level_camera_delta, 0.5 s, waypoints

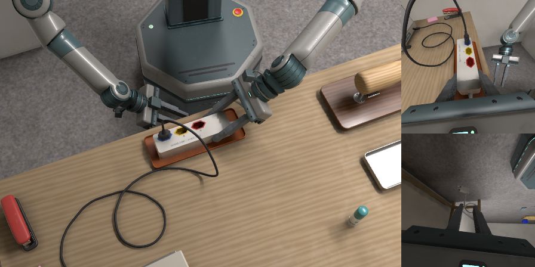R -54 1403 729, 76 65 -1, 4 -4 100, 30. L 35 1183 594, -71 65 -27, -36 0 93, 58. Camera 2015, 0 90 44, 100 0 0

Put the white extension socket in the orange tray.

R562564489517513492500 L500500500499500501490
